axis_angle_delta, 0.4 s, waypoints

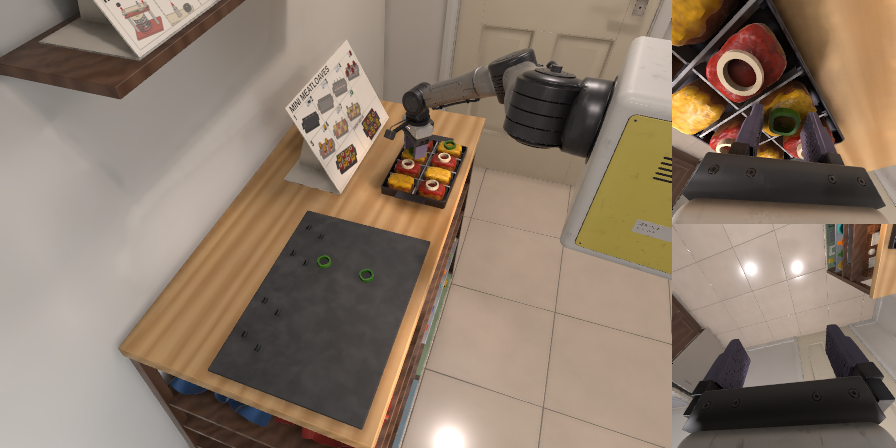R 598 5 520, 0 0 -100, 0 100 0, 94. L 477 587 58, -1 1 -100, 64 76 0, 47. Base. Camera -692 188 992, 60 36 -72, 47 -88 -5

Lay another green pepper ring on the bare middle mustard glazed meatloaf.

right position: 0.0 0.0 0.0
left position: -2.9 0.3 3.5; gripper: 5.6
base: 0.0 0.0 0.0
